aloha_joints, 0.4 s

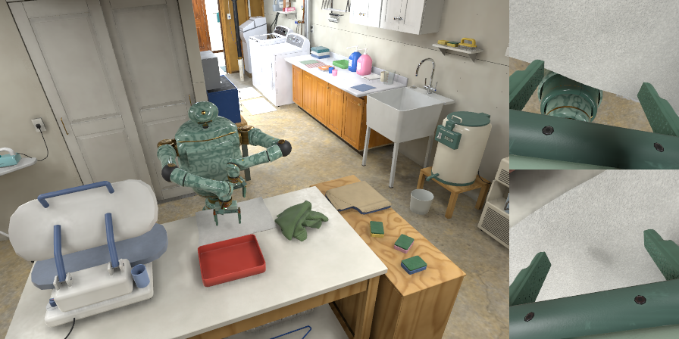R joints 102 3 -106 68 -108 93 -133, 535 9 71, -1 -1 -100, -19 -98 1, 108. L joints 103 32 -104 130 111 -88 138, 341 82 74, -1 -8 -100, 25 -97 7, 108. Torso joints 308. Base. Camera 1869 -99 1162, -84 17 -51, 25 97 -8
[1.792, 0.552, -1.818, 2.263, 1.933, -1.538, 2.416, 0.98, 1.783, 0.044, -1.852, 1.182, -1.883, 1.619, -2.325, 0.98, 0.308, 0.000, 0.000, 0.000]

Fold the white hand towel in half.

[1.720, 0.373, -1.864, 2.137, 1.885, -1.585, 2.272, 0.98, 1.704, -0.095, -1.879, 0.972, -1.869, 1.572, -2.553, 0.98, 0.308, 0.000, 0.000, 0.001]
